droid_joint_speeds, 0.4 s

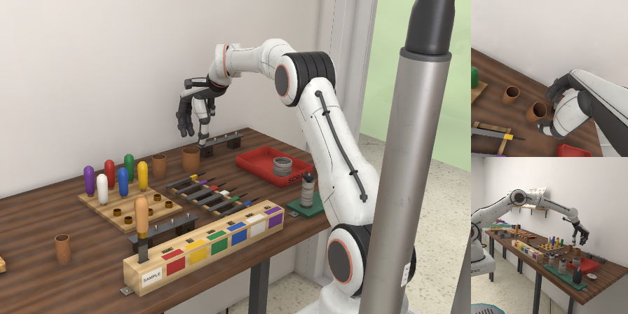R joints 20 44 60 1 45 -30, 844 -233 913, 3 1 -100, 99 -15 3, 61, tips 22 25 177, 34 108 178, 9 108 178, -14 57 94, -31 56 84. Torso joints 419. Base. Camera -352 689 1512, 68 -62 -40, -66 -75 4

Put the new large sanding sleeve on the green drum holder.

[-0.02, 0.14, 0.05, 0.10, -0.22, 0.02, 0.55, 0.000, 0.000, 0.000, 0.000, 0.000, 0.000, 0.000, 0.000, 0.000, 0.000, 0.000, 0.000, 0.000, 0.000, 0.000, 0.001, 0.000, 0.000, 0.000]
